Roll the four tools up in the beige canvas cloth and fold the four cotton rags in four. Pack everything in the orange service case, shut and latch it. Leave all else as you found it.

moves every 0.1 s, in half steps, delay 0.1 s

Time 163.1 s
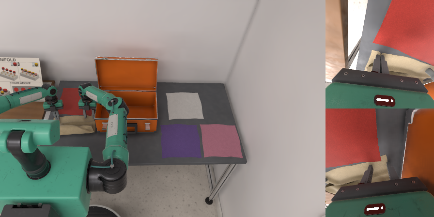C550 R403832497501595470600500501041e461745448 L352830492508595470597500525002e299746435

R496490498
R492494498
R492498496
R494502496
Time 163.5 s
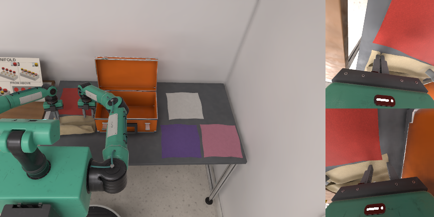C550 R402831497501595470600500501041e460744448 L352830492508595470597500525002e299746435

R498506498
R502508498
R502506498
R502504498
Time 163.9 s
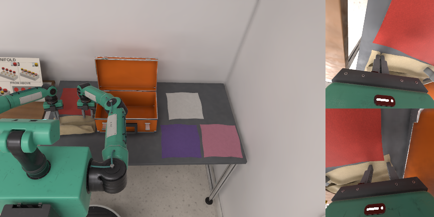C550 R401832497501595470600500501041e459745448 L352830492508595470597500525002e299746435

hold
hold
R500504498500500502494
R498504498500500502490
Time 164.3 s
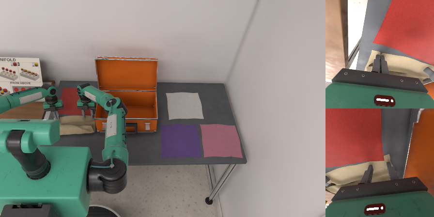C550 R401832497501595470600500501041e459745448 L352830492508595470597500525002e299746435

R498504496500500500500
R496504496500500500494
R496504496
R496504496500500500495
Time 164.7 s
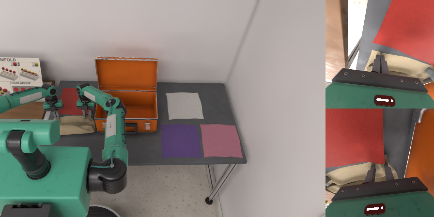C550 R400832497501595470600500501026e458746448 L352830492508595470597500525002e299746435

R496504496
R496504496500500502495
R496504496
R498504496500500500495
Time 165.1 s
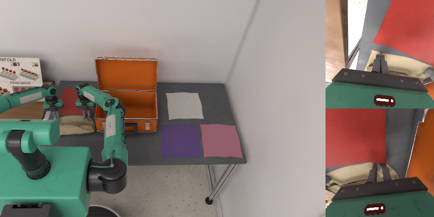C550 R399832497500595470600500501016e457746448 L352830492508595470597500525002e299746435

R496504496
R496504496500500500494
R496504496500500502494
R494504496
